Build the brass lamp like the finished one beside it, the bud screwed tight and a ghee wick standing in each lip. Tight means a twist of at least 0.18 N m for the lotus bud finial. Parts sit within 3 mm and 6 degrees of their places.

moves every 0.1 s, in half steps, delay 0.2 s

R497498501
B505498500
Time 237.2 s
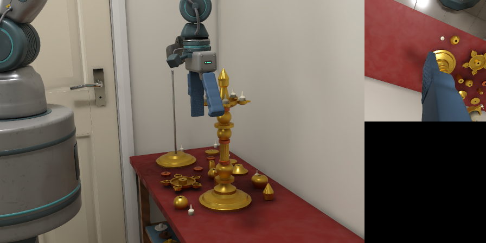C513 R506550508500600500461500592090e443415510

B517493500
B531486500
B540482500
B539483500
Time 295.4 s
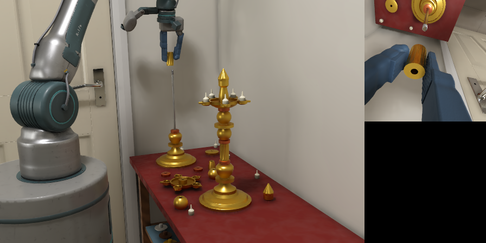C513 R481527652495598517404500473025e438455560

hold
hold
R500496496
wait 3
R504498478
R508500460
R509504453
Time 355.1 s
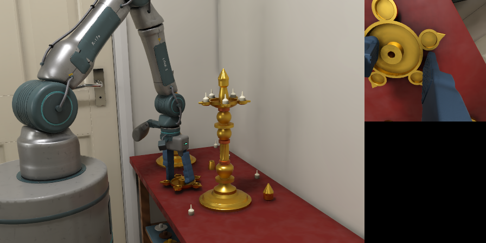C513 R484622588498600501419498559064e462469563

hold
hold
hold
R498480499502496501500
R497456501500490500500
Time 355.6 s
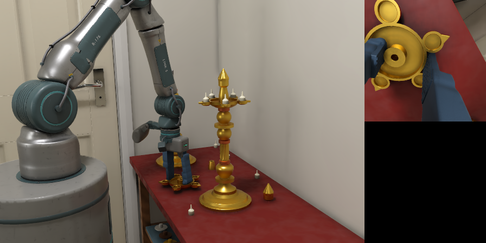C513 R484622588499600501419499559055e462469563

R498416504497482501500
R496382505496476500500
R494364508496472500500
R494360508495470502500
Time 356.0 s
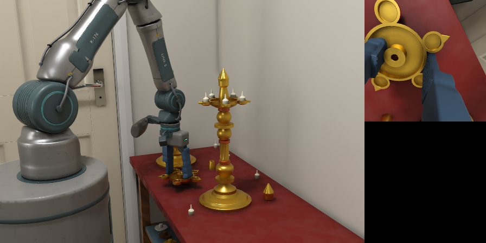C513 R484615588498600501415498553055e458464560

R495362511495468502500
R498360513494468499500
R498362517495468497500
R500362522496466498500
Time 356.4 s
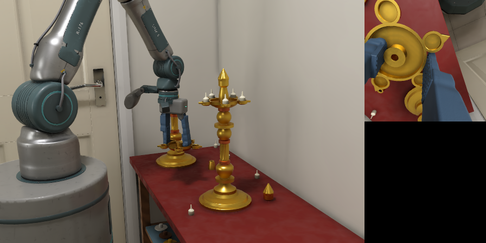C513 R482585590496600497405497532055e440450545

R501366534498462499500
R501368543499460497500
R500374555501458498500
R499380566503456499500
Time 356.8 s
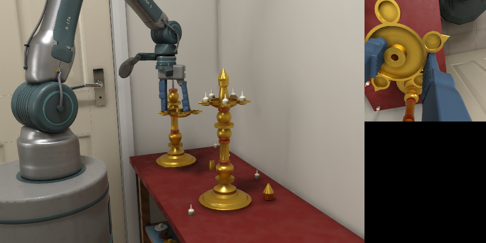C513 R482559596497600494400498508055e431445538

R497390579503452499500
R496400587505450498500
R492416598507448499500
R490434604506444501500
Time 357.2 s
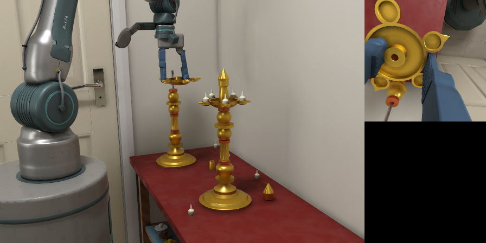C513 R482537610499600495403498476055e430446541

R490468604505440503500
R490498593505442503500
R493520561504456500500
R495524524504472497500
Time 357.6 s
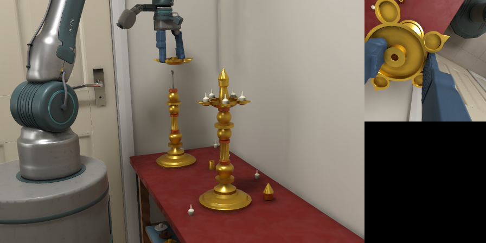C513 R480527631498600497420497439055e434451554

R497514501504488497500
R500502496
hold
hold
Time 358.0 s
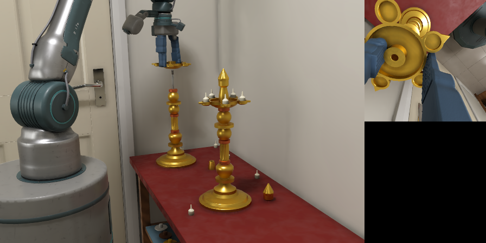C513 R479532637498600498433497426055e435453556

hold
R499496497
R499500497504500497500
R499504497
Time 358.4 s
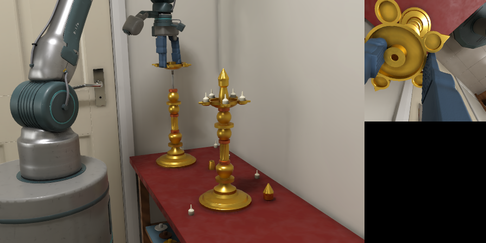C513 R479532637498600498432497426055e435453557

R499504497
R499504497
R499504497
R499502497
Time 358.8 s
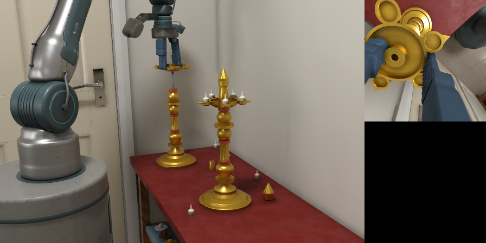C513 R479534637499600499432498426055e435453556

hold
R499494497
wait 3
R499512497
R499532497
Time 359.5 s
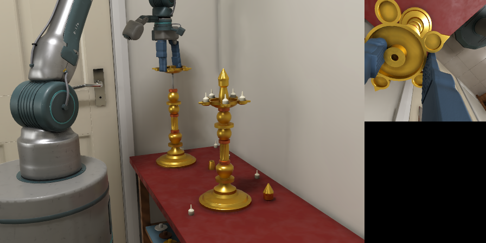C513 R479536637499600499432498426055e435453557

R499556497
R499560497
R499550497
R499532497500500500510
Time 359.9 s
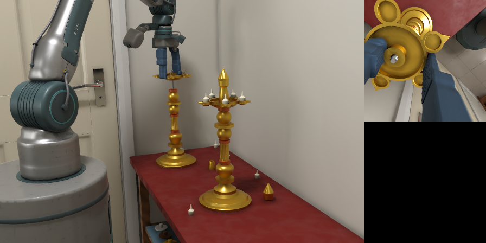C513 R479546637499600499432498426055e436454559

R497512496500500500509
R498504495
hold
hold
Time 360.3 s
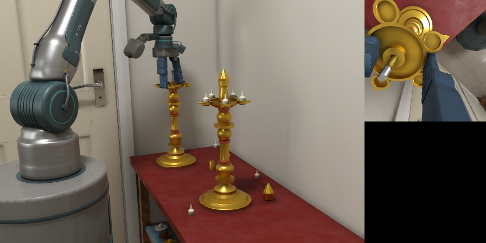C513 R479551637499600499432498426064e437455560

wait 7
R497478496
R496456494
R496428494
R498414495500500500471
